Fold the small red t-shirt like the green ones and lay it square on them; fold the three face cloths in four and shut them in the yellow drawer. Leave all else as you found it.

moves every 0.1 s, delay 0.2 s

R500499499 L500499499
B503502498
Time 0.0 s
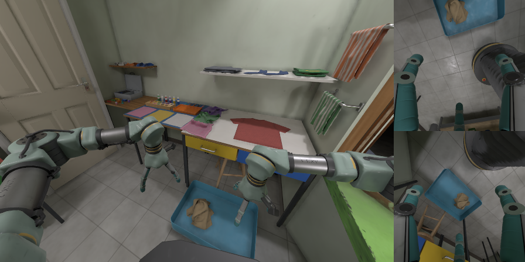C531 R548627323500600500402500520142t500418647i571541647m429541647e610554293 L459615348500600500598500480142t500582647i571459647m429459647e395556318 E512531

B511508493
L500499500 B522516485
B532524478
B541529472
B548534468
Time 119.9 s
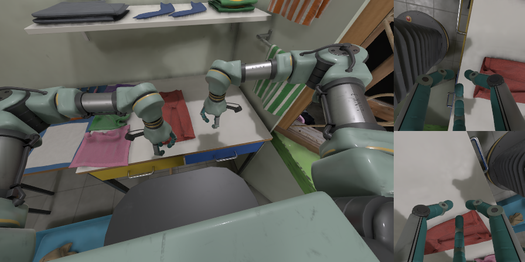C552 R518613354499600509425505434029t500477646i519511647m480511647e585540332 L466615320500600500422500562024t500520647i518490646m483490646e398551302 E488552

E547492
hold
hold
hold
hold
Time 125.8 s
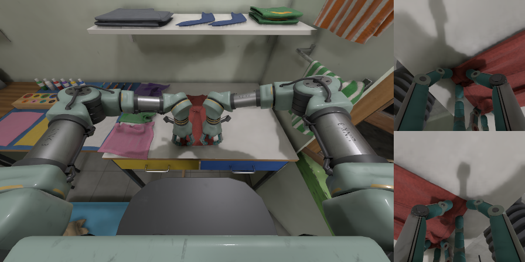C550 R516636350500600501501501400030t500477646i520511647m480512647e577551324 L483636348500600501499499600030t500522646i520489646m480489646e420558323 E500550

Ri495498500m504497500 Lt500496500i496502500m503502500
Rt500504500i495498500m505497500 Lt500496500i496502500m504502500
Rt500505500i495497500m505497500 Lt500496500i496502500
Rt500506500i495497500m505497500 Lt500495500i496503500m504502500
Rt500505500i495497500m506497500 Lt500495500i496503500m504502500
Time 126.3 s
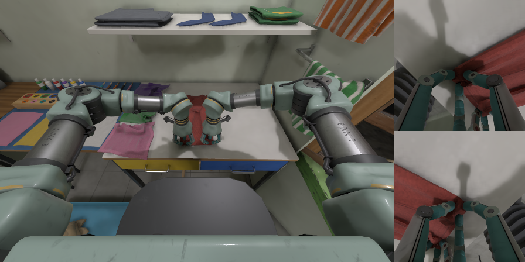C550 R516636350500600501501501400019t500482647i514508647m484509647e577551324 L483636348500600501499499600021t500518646i515491647m483490646e420558323 E500550

Rt500506500i495497500m506497499 Lt500495500i495503500m505503500
Rt500506500i495497500m506497499 L499502498t500501500i495503500m505503500
Rt500506500i494497500m507496499 Li495503499m502501499
Rt500501499i494496499m507496499 Lt500501499i494503499
Ri493495498m503498498 Li494503499m501500499
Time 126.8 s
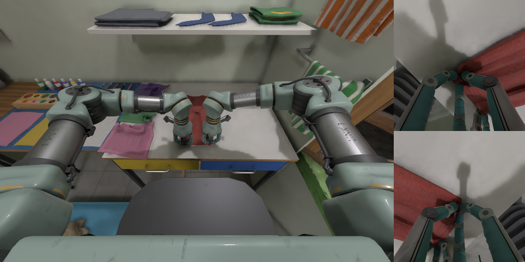C550 R516636350500600501501501400007t500489647i508505648m489506648e577551324 L483635348500600501499499600013t500514647i511494647m485492648e420558323 E500550

Rt500508496i491494494m510494494 Li494503499
Rt500517492i481490487m520489487 Li494503499
Rt500525487i473485478m528485479 Lt500497499i494503497m506502498
Rt500525485i471483475m530483476 Lt500489495i485508490m516508492
Rm529483477 Lt500482490i476513481m525513484
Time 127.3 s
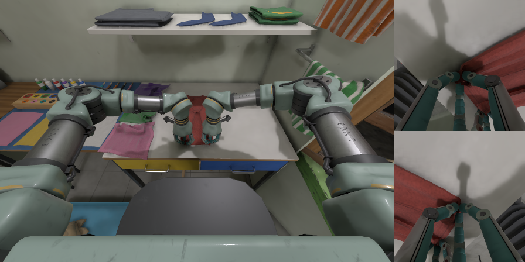C550 R516636350500600501501501400003t500490647i506504648m490505648e577551324 L483636348500600501499499600011t500515646i507497648m484492647e420558323 E500550

Lt500480489i474515478m526514482
Ri472483476
R500502499 L500501499t500482490
L501501500
R499501499
R499501500 L501501500
L501501500
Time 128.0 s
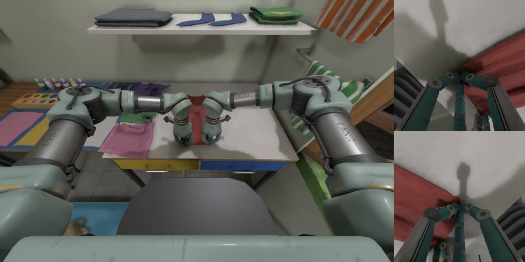C550 R516636350500600500501500400002t500491647i506504648m491506648e577551324 L483636348500600501499499600004t500512645i505497646m488494645e420558323 E500550

R499502500 L501501500
R499501500 L501501500
L501501500
L501501500
R499501500 L501501500
